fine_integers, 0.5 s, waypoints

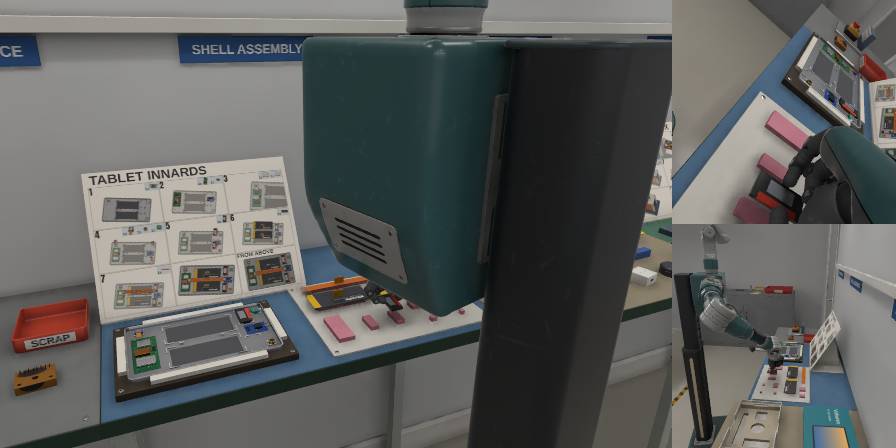R 353 -247 36, 1 0 -100, 25 97 0, 10, tips 18 29 107, 18 64 108, 6 45 65, -10 41 58, -22 41 52. Base. Camera -290 382 530, 74 -57 -35, -61 -79 0
35303,-24744,3588,4018,31104,-34,1016,1813,2893,10671,1778,6355,10796,638,4465,6459,-998,4138,5771,-2160,4075,5235,0,0,0

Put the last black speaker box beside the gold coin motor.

40719,-5739,4260,3997,31133,-37,0,1803,3170,10501,1859,5870,10591,640,4488,6453,-1000,4160,5716,-2128,4091,5222,-4,-5,0
